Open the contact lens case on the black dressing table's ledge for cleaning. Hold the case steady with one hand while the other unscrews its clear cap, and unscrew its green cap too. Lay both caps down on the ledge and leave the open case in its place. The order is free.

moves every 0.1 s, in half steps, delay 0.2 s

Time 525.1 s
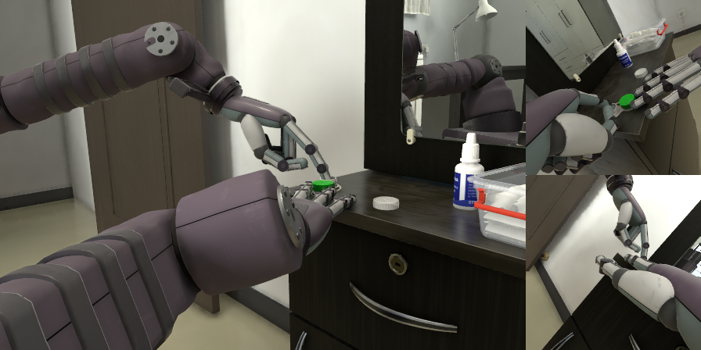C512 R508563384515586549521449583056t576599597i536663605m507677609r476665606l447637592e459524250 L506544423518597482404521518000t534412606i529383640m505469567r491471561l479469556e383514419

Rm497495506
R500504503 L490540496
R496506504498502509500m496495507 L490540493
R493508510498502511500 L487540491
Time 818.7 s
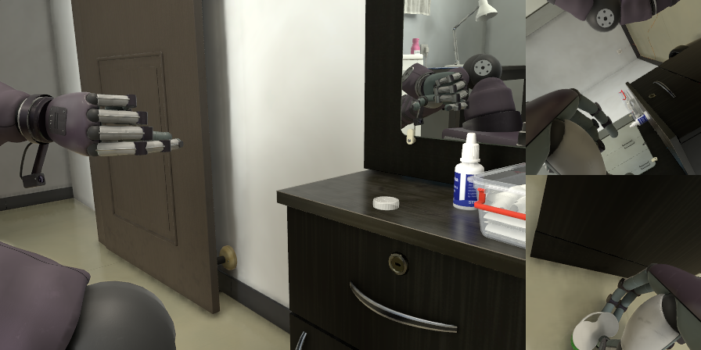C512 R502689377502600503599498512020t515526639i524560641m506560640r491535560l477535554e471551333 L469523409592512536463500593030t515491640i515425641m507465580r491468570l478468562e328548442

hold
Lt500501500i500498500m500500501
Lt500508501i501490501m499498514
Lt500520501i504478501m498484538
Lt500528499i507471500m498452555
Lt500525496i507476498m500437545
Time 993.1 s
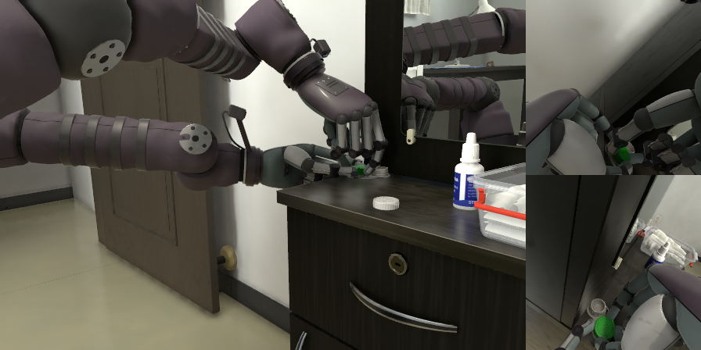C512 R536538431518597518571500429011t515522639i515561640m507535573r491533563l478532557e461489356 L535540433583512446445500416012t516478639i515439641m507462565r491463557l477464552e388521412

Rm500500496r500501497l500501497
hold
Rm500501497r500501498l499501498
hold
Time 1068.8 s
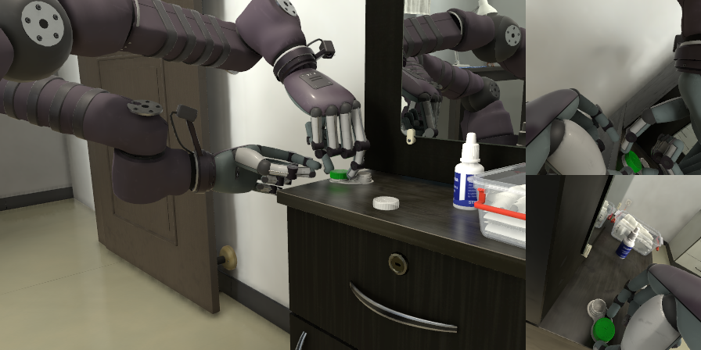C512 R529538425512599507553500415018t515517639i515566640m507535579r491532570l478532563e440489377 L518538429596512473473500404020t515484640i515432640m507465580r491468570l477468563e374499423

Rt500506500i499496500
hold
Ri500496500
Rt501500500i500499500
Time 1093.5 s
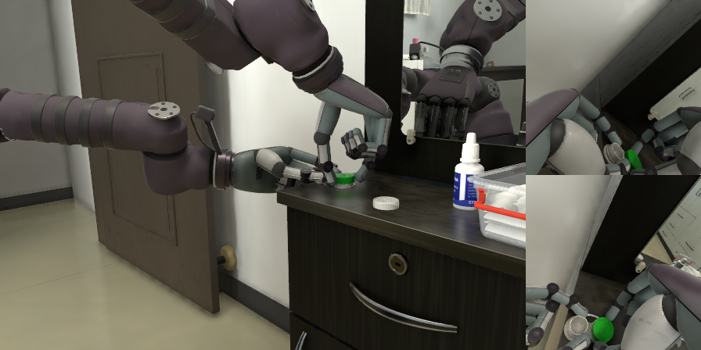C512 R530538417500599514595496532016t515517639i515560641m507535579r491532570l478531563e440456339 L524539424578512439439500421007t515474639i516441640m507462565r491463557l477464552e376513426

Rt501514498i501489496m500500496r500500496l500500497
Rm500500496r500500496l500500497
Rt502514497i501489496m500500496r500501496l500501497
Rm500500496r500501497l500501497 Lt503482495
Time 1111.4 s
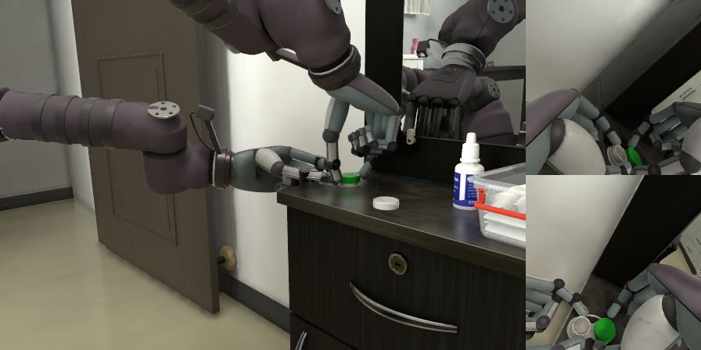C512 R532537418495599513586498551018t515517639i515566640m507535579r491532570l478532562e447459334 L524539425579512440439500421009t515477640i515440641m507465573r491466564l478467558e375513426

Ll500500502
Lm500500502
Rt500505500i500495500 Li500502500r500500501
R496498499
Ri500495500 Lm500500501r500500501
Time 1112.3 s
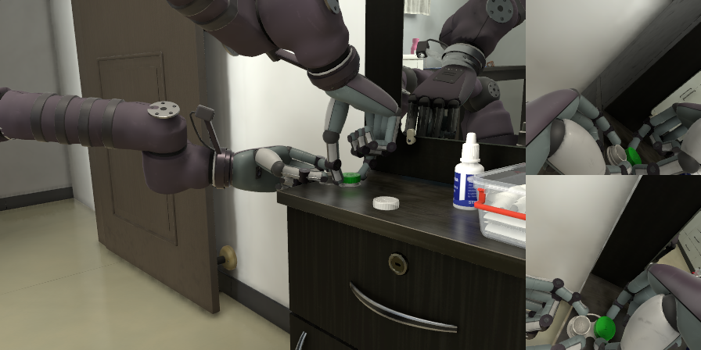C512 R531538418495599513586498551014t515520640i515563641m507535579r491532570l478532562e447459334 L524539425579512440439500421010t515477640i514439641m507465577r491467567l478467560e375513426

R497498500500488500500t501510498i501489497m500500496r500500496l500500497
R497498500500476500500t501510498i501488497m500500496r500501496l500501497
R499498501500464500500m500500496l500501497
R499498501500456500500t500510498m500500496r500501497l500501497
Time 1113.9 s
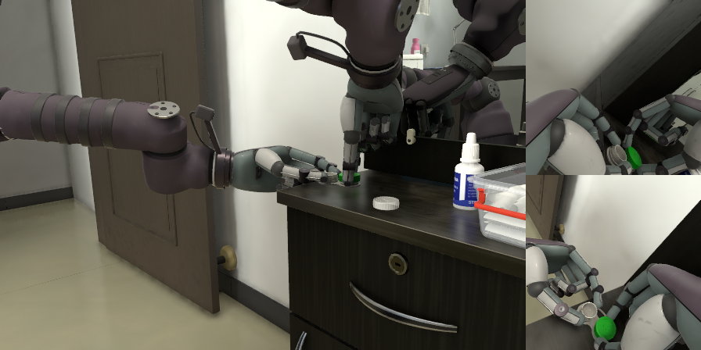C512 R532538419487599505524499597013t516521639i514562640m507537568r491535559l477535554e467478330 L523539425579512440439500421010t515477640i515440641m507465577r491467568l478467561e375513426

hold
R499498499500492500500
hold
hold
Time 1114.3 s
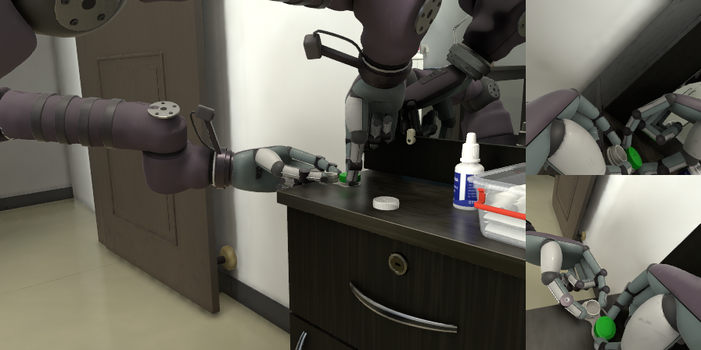C512 R532538419487599503509498600013t516521639i514562640m507537569r491535560l477535554e469482332 L524539424579512440439500421010t515477640i515440641m507465577r491467568l478467561e375513426

hold
Rt499504500i501496499r500500501
Rt500501500i501498500r500500501
Rt500499500i500501500r500500499
Rt500497500i500503500r500500499
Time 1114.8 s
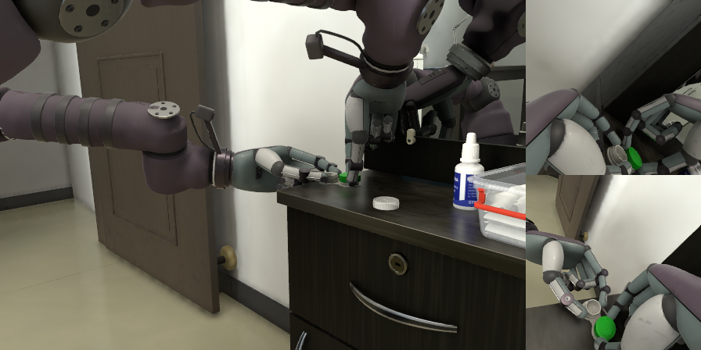C512 R532538418487599503508498600014t516521640i514562641m507537569r491535561l477535554e469482332 L524539424579512440439500421010t515477640i514440641m507465577r491467568l478467561e375513426

Rt500497500
Ri500502500
hold
Ri500501500r500500501
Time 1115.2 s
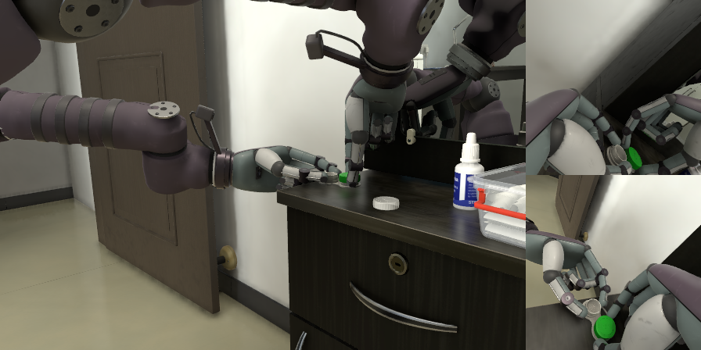C512 R532538418487599503508499600017t516519640i514565641m507537569r491535560l477535554e469482332 L524539425579512440439500421010t515477640i514440641m507465577r491467568l478467561e375513426

Rm500499505r500498505l500498504
Rm500499507r500498507l501497506
R497496500500502500500t499500500m500499508r500499507l501498506
R497496500500508500500m500499506r500499505l500499504
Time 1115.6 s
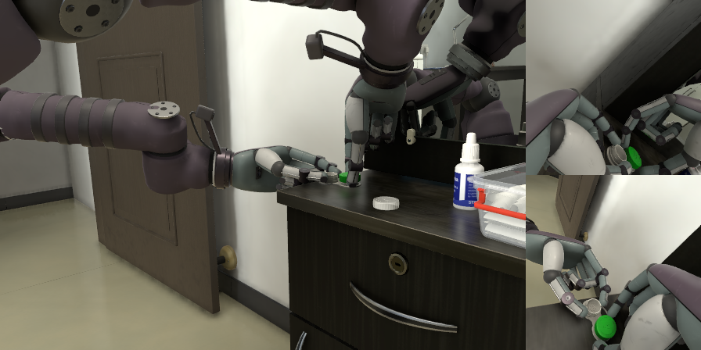C512 R532538418487599503508499600019t516518640i514566641m507536572r491534563l477533556e469482332 L524539425579512440439500421010t515477640i514440641m507465577r491467568l478467561e375513426

R497496500500518500500i501500500r500499503l500500503
R496496499500530500500r500499502
R496498499500540500500l500500501
R497498497500544500500
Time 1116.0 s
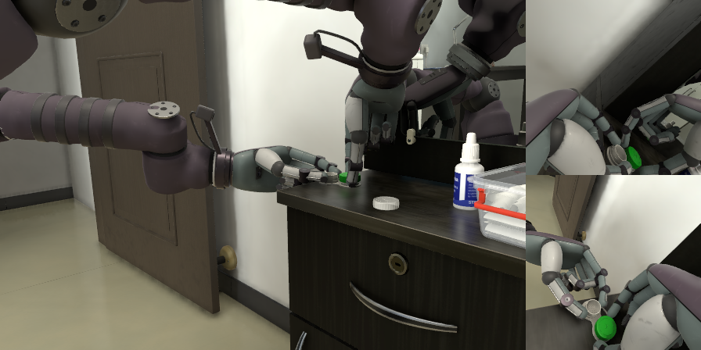C512 R532538419487599503512499599018t515518640i514566641m507535579r491532569l478532562e468481332 L524539425579512440439500421010t515477640i514440641m507465577r491467568l478467561e375513426

R497498497500546500500
R497498497500548500500
R497496497501548499500
R497496497500548497500
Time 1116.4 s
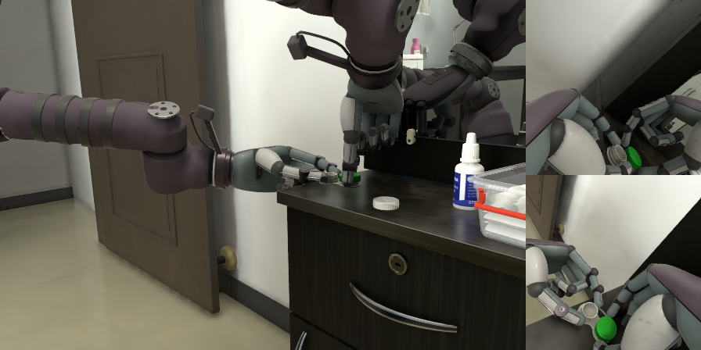C512 R531538419487599506534499594018t515518640i515566641m507535579r491532570l478532563e464474329 L524539425579512440439500421010t515477640i514440641m507465577r491467568l478467561e375513426

R497496497500548497500
R497498497499548499500
R499498499500548500500
R497496500500548500500
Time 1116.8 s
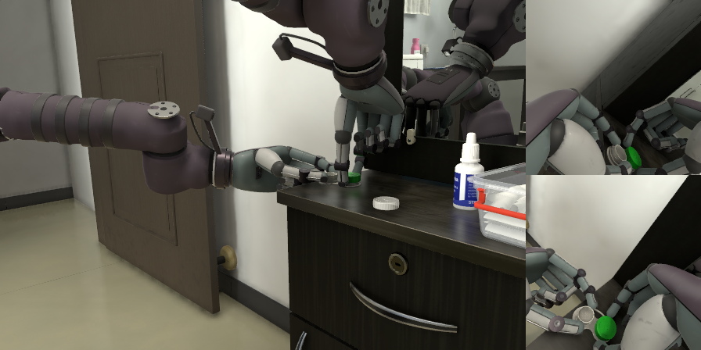C512 R531538418490599509561499579018t515518640i515566641m507535579r491532570l478532563e456465329 L524539425579512440439500421010t515477640i514440641m507465577r491467568l478467561e375513426

R496496499501546499500
R496494499501540499500
R499496499501534499500
hold
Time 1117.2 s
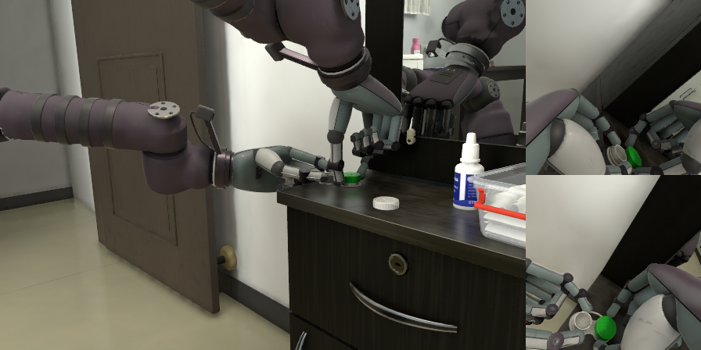C512 R531538418492599511577499563018t515518640i515566641m507535579r491532570l478532563e451461332 L524539425579512440439500421010t515477640i514440641m507465577r491467568l478467561e375513426

R497498500499512499500
R497498500
hold
hold
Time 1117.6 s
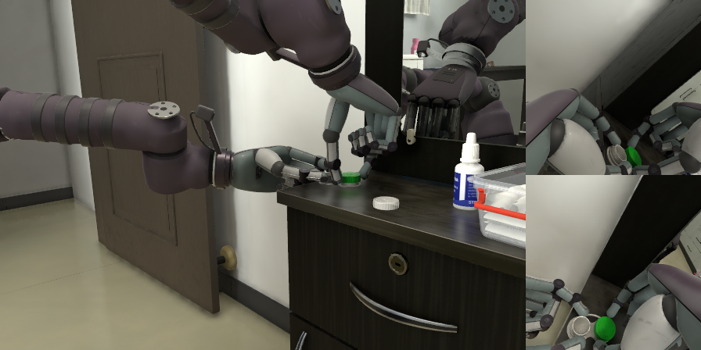C512 R532537418494599513586498551018t515518640i515566641m507535579r491532570l478532563e447459335 L524539425579512440439500421010t515477640i514440641m507465577r491467568l478467561e375513426

hold
Rt500505500i500495500
hold
Rt500505500i500495500
Rt500501500i500498499
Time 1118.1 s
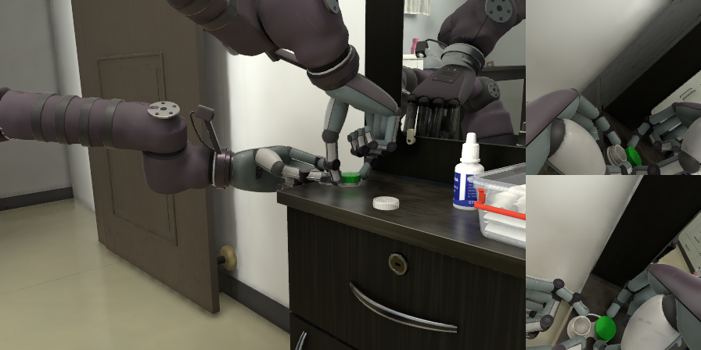C512 R531538418495599512586499551017t515518640i515565641m507535579r491532570l478532563e447459335 L524539425579512440439500421010t515477640i514440641m507465577r491467568l478467561e375513426

Rt501506499i501493498m500500499r500500498l500500499
Rt501511498i501488496m500500496r500500496l500500497
Rt501513497i501487496
Rt501514497i501486496m500500496r500500496l500501497
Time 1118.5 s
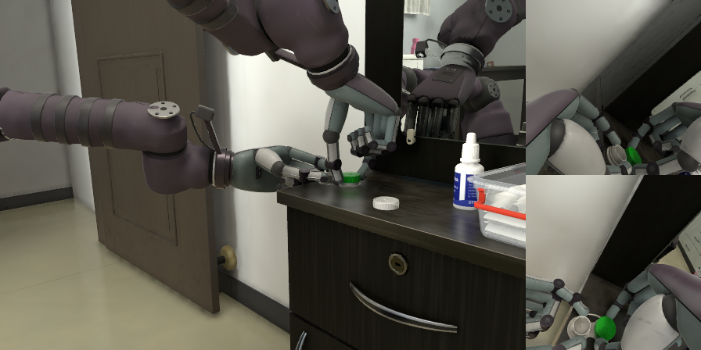C512 R531538418495599512586499551013t515521640i515562641m507535579r491532570l478532562e447459335 L524539425579512440439500421010t515477640i514440641m507465577r491467568l478467561e375513426

Rm500500496r500501496l500501497
Rm500500496l500501497
R499498499500496500500m500500496r500501497l500501497
R500498500500488500500m500500496r500501497l500501497
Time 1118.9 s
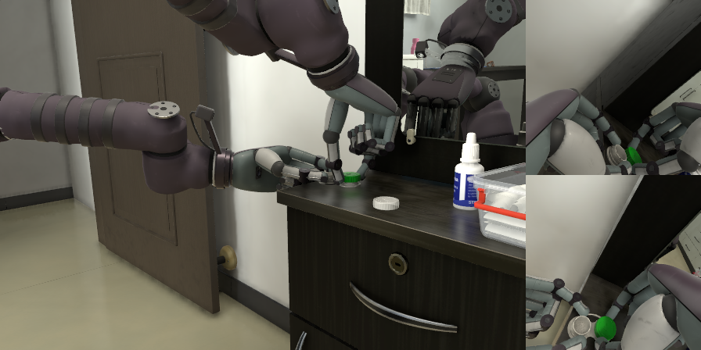C512 R531538418495599512586499551011t515522640i515561641m507535574r491532564l478533558e447459335 L524539425579512440439500421010t515477640i514439641m507465577r491467568l478467561e375513426

R500498500500476500500
R500498500500466500500m500501497r500501497l500501497
R500498500500458500500
R499498499501454501500
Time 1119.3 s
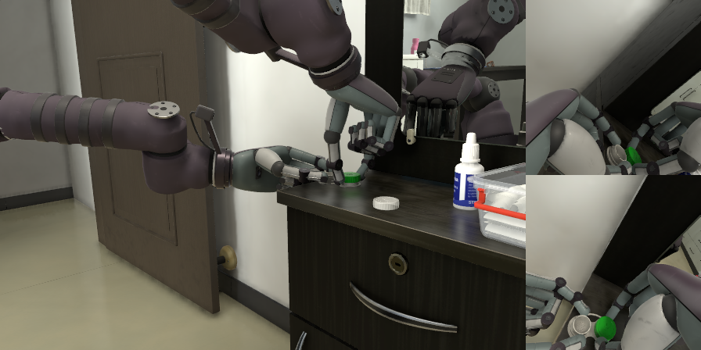C512 R531538418494599511582499557011t515522640i515561641m507535569r491534560l478534554e450461333 L524539425579512440439500421010t515477640i514439641m507465577r491467568l478467561e375513426

R499496501501452501500i502486495m500502498r500502499l499501499
R500496500501452501500
R499496501500452500500
R497498500500452500500
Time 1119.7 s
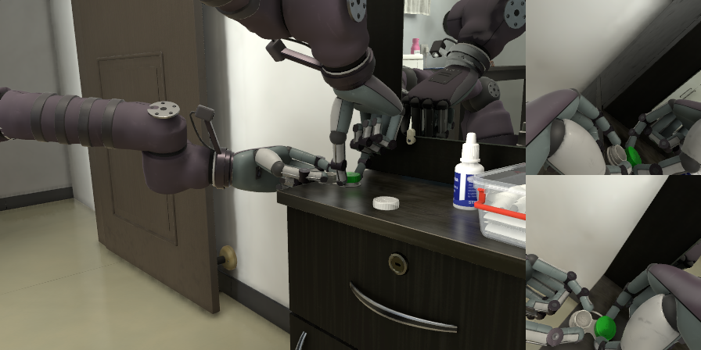C512 R531538418491599510568499573012t516522640i515561641m507536567r491535558l477535552e455464330 L523539424579512440439500421010t515477640i514440641m507465577r491467568l478467561e375513426

R497496500500452500500
R500496500500452500500
R500496500501452501500
R500496500501452501500
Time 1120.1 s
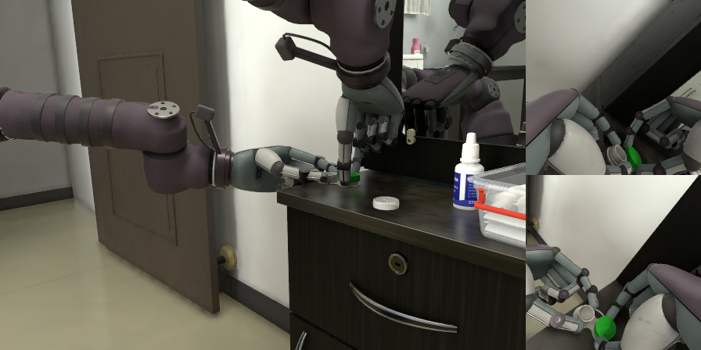C512 R531538419489599506543499590013t516522640i515561641m507538565r491536558l477536552e462472329 L523539425579512440439500421010t515477640i514440641m507465577r491467568l478467561e375513426

R499498499501454501500
R497498500500460500500
R499498499500472500500
R499498499500484500500
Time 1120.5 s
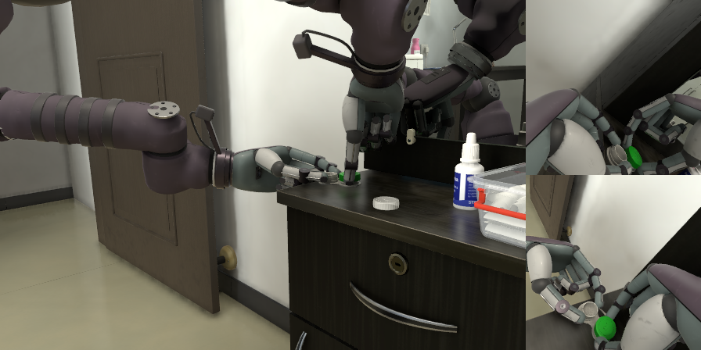C512 R532537419487599504521499598013t516522640i515561641m507538565r491536558l477536552e467478331 L524539424579512440439500421010t515477640i514440641m507465577r491467568l478467561e375513426

hold
Rt499513497
hold
hold
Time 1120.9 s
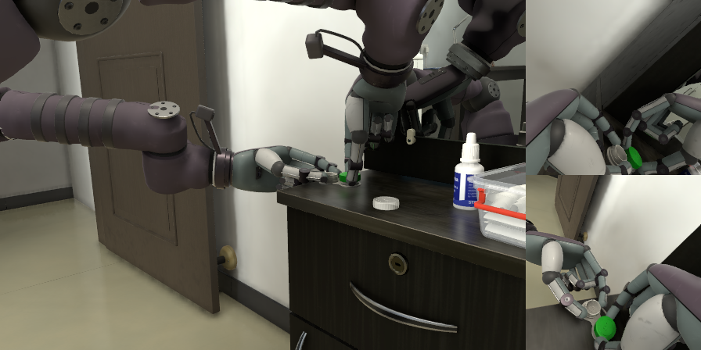C512 R532538418486599502509499600013t516522640i515561641m507538565r491536558l477536552e469482333 L524539424579512440439500421010t515477640i514440641m507465577r491467568l478467561e375513426

Rt500507499i501493498
Rt501500500i500499500
Rt501498500i500502500
Rt500496500i500504500
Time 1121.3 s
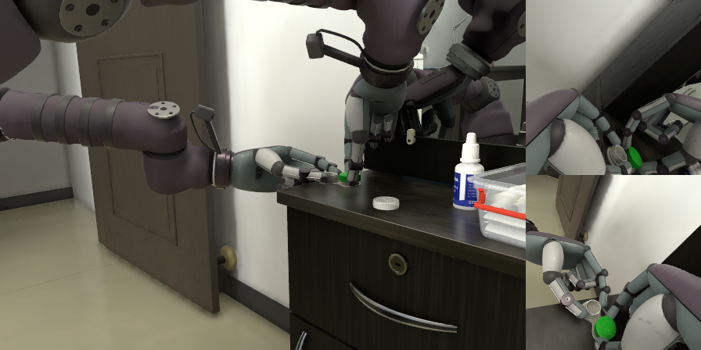C512 R532538419486599502509499600013t515522640i515561641m507538565r491536558l477536552e469482333 L524539424579512440439500421010t515477640i514440641m507465577r491467568l478467561e375513426

Rt500496500
hold
Rt500499500i500501500m500499504r500498503l501498503
Rm500497508r500498506l501498505
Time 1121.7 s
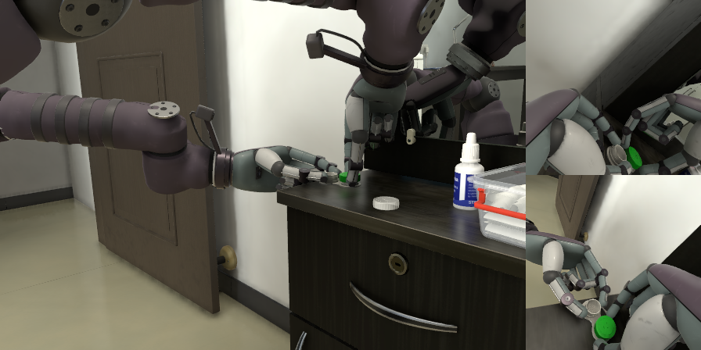C512 R532538418486599502509499600018t516518640i515565641m507538565r491536558l477536552e469482333 L524539425579512440439500421010t515477640i514440641m507465577r491467568l478467561e375513426

Rm500497509r500498506l501498505
Rm500499509r500499507l500499506
R497498500500504500500t499500500m500500506r500498506l500499505
R497498500500512500500m500500504r500499505l500499504
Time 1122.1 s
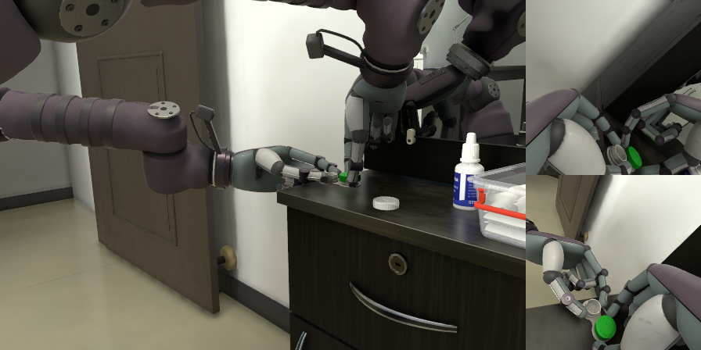C512 R532538418486599502509499600018t516517640i515566641m507535574r491534564l478533557e469482333 L524539425579512440439500421010t515477640i514440641m507465577r491467568l478467561e375513426

R497496500500524500500r500499503l500499502
R497496497500536500500e483464474
R497496497500542500500m500500501l500500501
R497498497500546497500
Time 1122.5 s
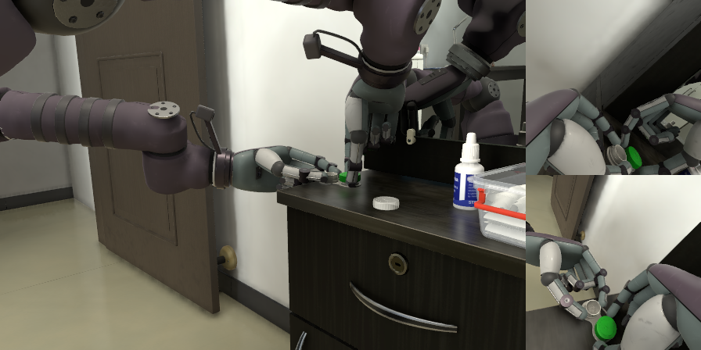C512 R532538419486599503516499599018t515517640i515566641m507535579r491532570l478532562e467479331 L524539425579512440439500421010t515477640i514440641m507465577r491467568l478467561e375513426

R497498497500548497500
R497498497500548497500
R497496497500548500500
R497496497500548500500
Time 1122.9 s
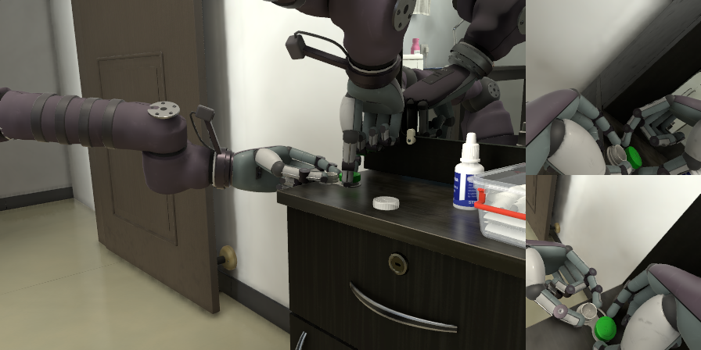C512 R532538419488599506541499591019t515517640i515566641m507535580r491532570l478532563e462471328 L524539425579512440439500421010t515477640i514440641m507465577r491467568l478467561e375513426

R496496499500548500500
R497496497501548499500
R496498499501546499500
R496498499501546499500
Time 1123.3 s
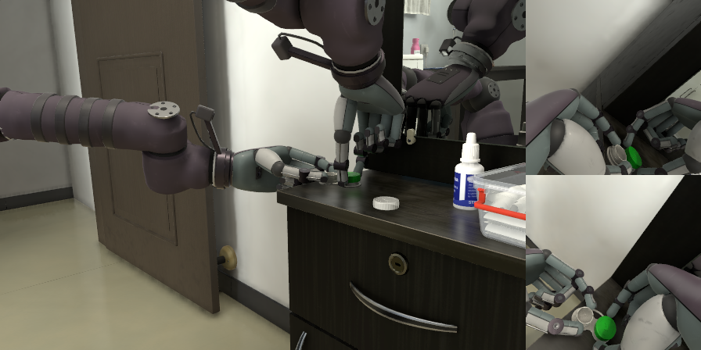C512 R531538418490599509561499579019t515517640i515566641m507535580r491532570l478532563e457466329 L524539425579512440439500421010t515477640i514440641m507465577r491467568l478467561e375513426

R497496500501544499500
R497496500500540500500
R499496499499530499500
hold
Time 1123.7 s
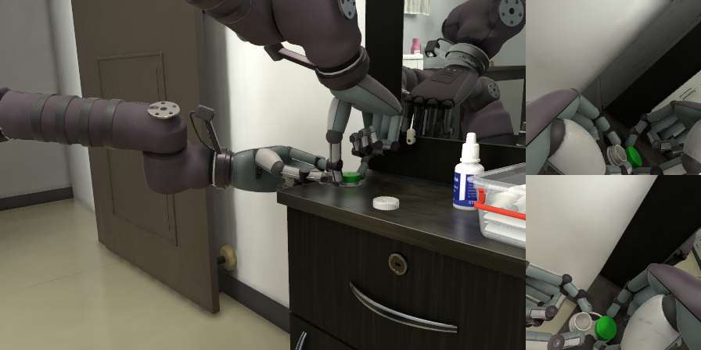C512 R531538418493599512579499561019t515517640i515566641m507535580r491532570l478532563e451461332 L524539425579512440439500421010t515477640i514440641m507465577r491467568l478467561e375513426

hold
hold
hold
hold
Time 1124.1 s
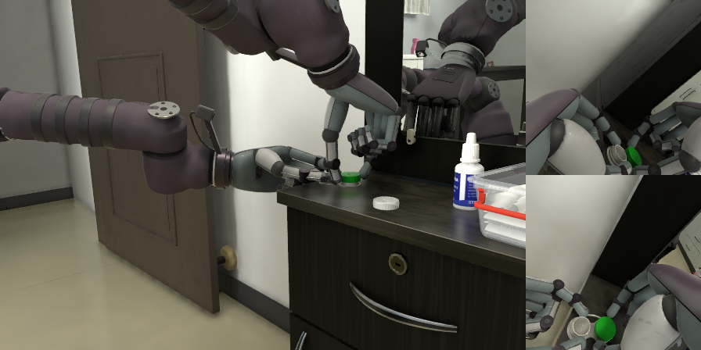C512 R531537418494599512586499550019t515517640i515566641m507535580r491532570l478532563e447459335 L524539425579512440439500421010t515477640i514440641m507465577r491467568l478467561e375513426

Rt500505500i500494500
R497498500
R497500500t500505500i500494500
Rt500502500i500497499
Rt501506499i501492497m500500498r500500498l500500498
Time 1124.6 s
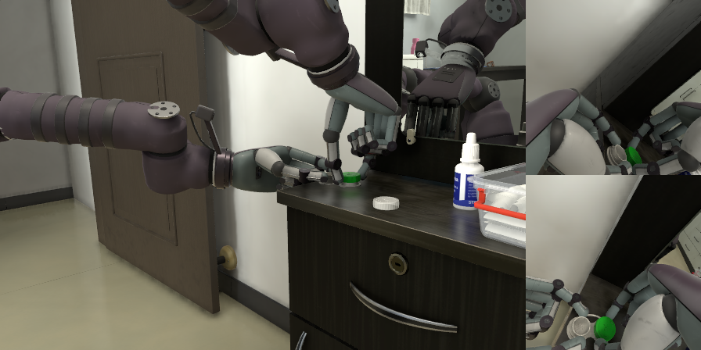C512 R531538418495599512586498550013t515520640i515562642m507535580r491532570l478532563e447459335 L524539425579512440439500421010t515477640i514440641m507465577r491467568l478467561e375513426

Rt501512497i501487495m500500496r500500496l500500497
Rt501514497i501486495
Rt501514497i501486495m500500496r500500496l500501497
Rm500500496r500501496l500501497
Rm500500496l500501497
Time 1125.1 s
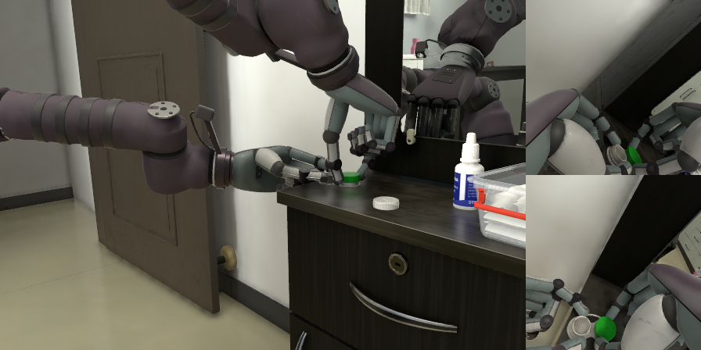C512 R531538418495599512586499550012t515521639i515561641m507535576r491532567l478532560e447459335 L524539425579512440439500421010t515477640i514439641m507465577r491467568l478467561e375513426

R499498499500498500500m500500496r500501497l500501497
R499496499500492500500m500500496r500501497l500501497
R499498499500482500500
R500498500500470500500m500501497r500501497l500501497
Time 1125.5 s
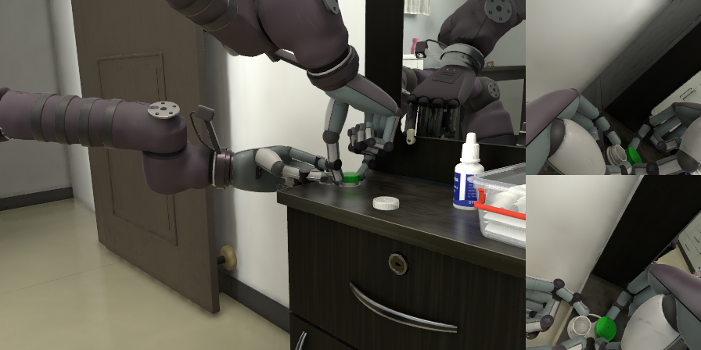C512 R531538418495599512586499551012t515521640i514561640m507535572r491533562l478533556e447459335 L524539425579512440439500421010t515477640i514439641m507465577r491467568l478467561e375513426

R499498501500460500500
R499498501500456500500
R499496501501454501500t499513497m500502498r500502499l499501499
R500496500501452501500
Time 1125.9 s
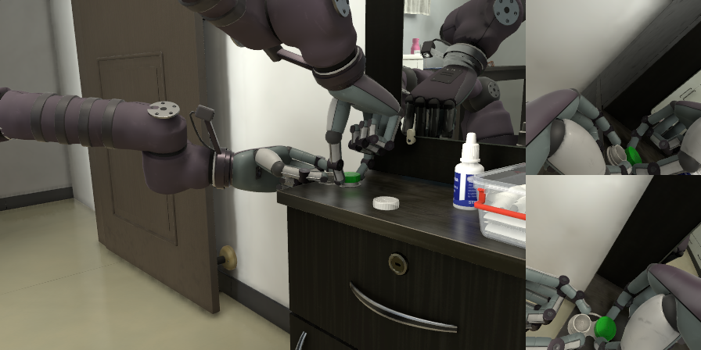C512 R531538418493599511577499564012t516522639i514561640m507536567r491534559l478535553e452462331 L524539424579512440439500421010t515477640i514440641m507465577r491467568l478467561e375513426

R500496500501452501500
R500498500500452500500
R500496500500452500500
R499498499500452500500
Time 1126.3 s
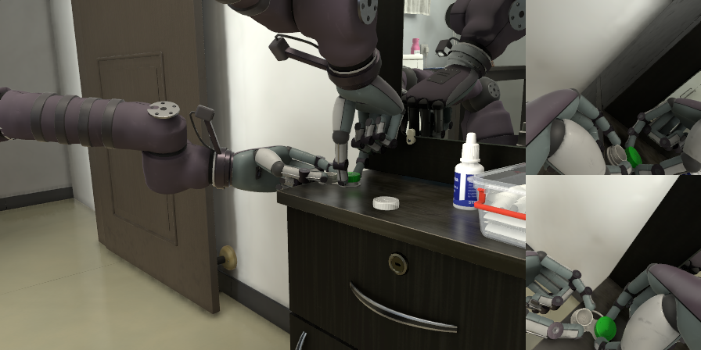C512 R532538419490599508557499582013t515522639i514561640m507538566r491536558l477536552e459468329 L523539425579512440439500421010t515477640i514440641m507465577r491467568l478467561e375513426

R499496499500452500500
R497498500500452500500
R499496501501452501500
R499498501501458501500
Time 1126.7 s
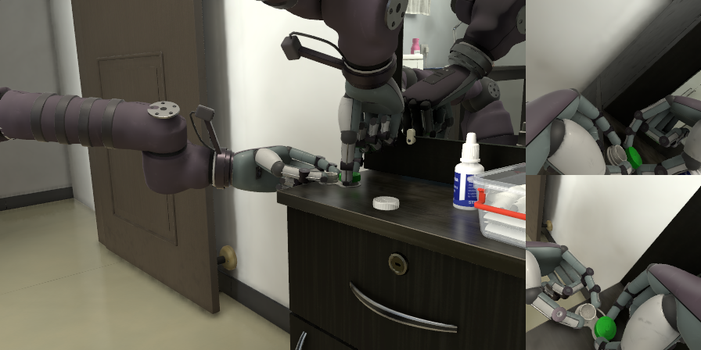C512 R531538419488599506537499593013t515522639i514561640m507538566r491536558l477536552e463473329 L524539424579512440439500421010t515477640i514440641m507465577r491467568l478467561e375513426

R499498499501466501500
R499498499500478500500
hold
hold
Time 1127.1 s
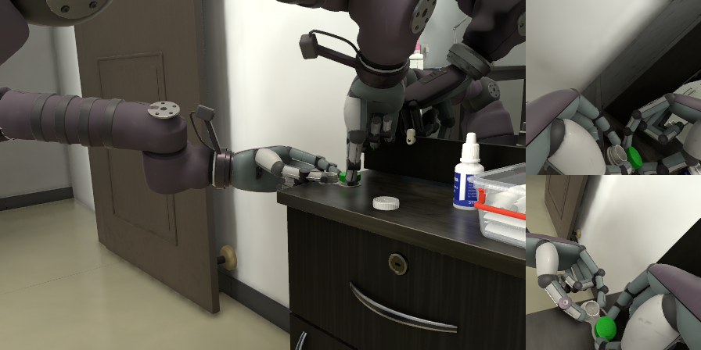C512 R532538419487599503512499599013t515522639i514561640m507538566r491536558l477536552e468482332 L524539424579512440439500421010t515477640i514440641m507465577r491467568l478467561e375513426

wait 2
Rt499507499i501493498
Rt500501500i500499500
Rt500498500i500502500
Rt500496500i500504500
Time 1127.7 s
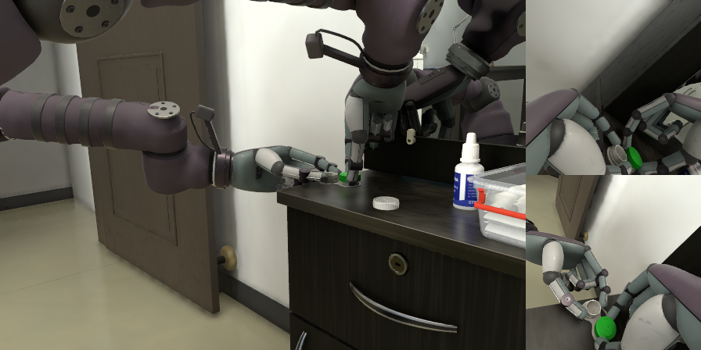C512 R532538419487599502509499600013t515522639i514561641m507538566r491536558l477536552e469482333 L524539424579512440439500421010t515477640i514440641m507465577r491467568l478467561e375513426

Rt500496500
Rt500498500
Ri500502500m500499505r500498504l501498503
Ri501501500m500498509r500497507l501498505
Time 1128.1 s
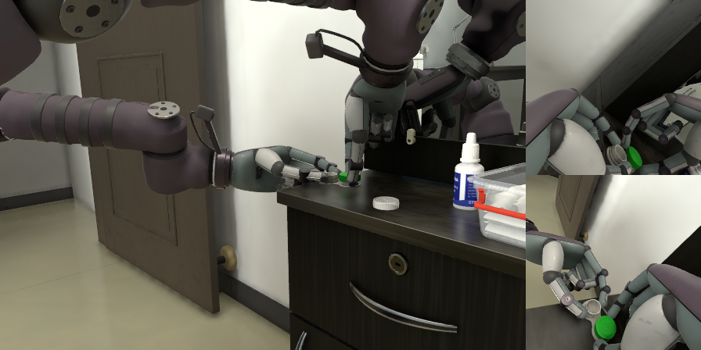C512 R532538419487599502509499600018t515518640i514565641m507538566r491536558l477536552e469482333 L524539425579512440439500421010t515477640i514440641m507465577r491467568l478467561e375513426

Rm500497509r500496508l501498505
Rm500499507r500499507l500499506
R499498499500504500500m500500505r500499505l500499505
R499498499500514500500l500499505
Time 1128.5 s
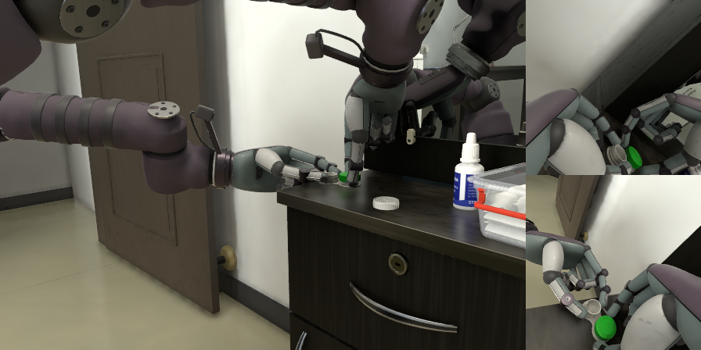C512 R532538419487599502509499600019t515517640i515566641m507535574r491533564l478533556e469482333 L524539425579512440439500421010t515477640i514440641m507465577r491467568l478467561e375513426

R499496499500526500500m499500502r500499502
R496496499500536500500r500500501
R496496499500544500500m500500501
R497498497501548499500e472452477
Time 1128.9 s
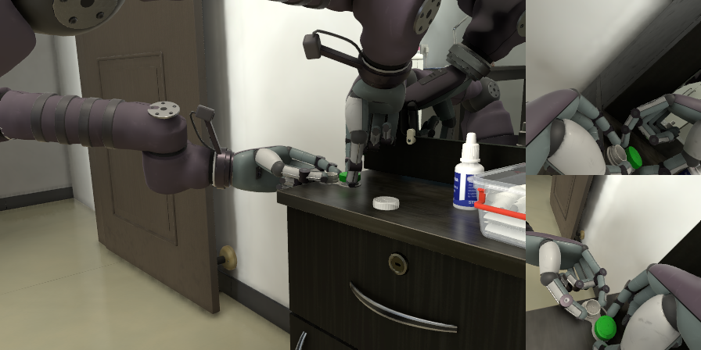C512 R532538419487599503515499599019t515517640i515566641m507535579r491532569l478532562e468481332 L524539425579512440439500421010t515477640i514440641m507465577r491467568l478467561e375513426

R497498497501548499500
R497498497501548499500
R496496499501548499500
R497496497499550499500
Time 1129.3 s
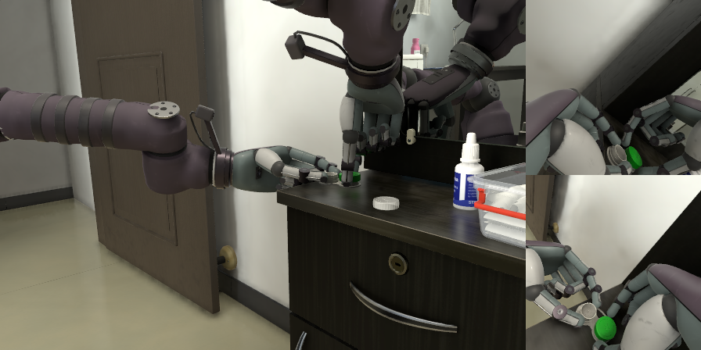C512 R532538418488599506539499592019t515517640i515566641m507535580r491532570l478532563e463473328 L524539425579512440439500421010t515477640i514440641m507465577r491467568l478467561e375513426

R497496497499550499500
R497496497500550500500
R497496497501550499500
R496498499501550499500
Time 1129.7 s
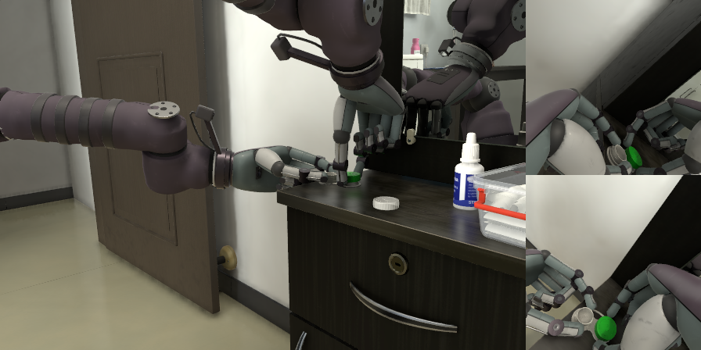C512 R531538418490599509565499576019t515517640i515566641m507535580r491532570l478532563e455464329 L524539425579512440439500421010t515477640i514440641m507465577r491467568l478467561e375513426

R497496500501546499500
R497496500501540499500
R499496499499530499500
hold
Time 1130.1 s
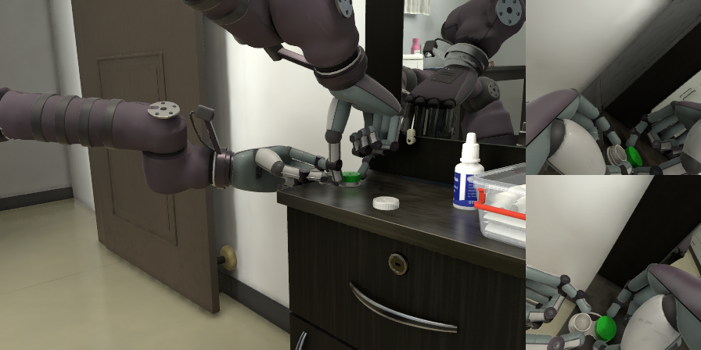C512 R531538418493599512583499556019t515517640i515566641m507535580r491532570l478532563e449460333 L524539425579512440439500421010t515477640i514440641m507465577r491467568l478467561e375513426

hold
R497498500500502500500
hold
hold
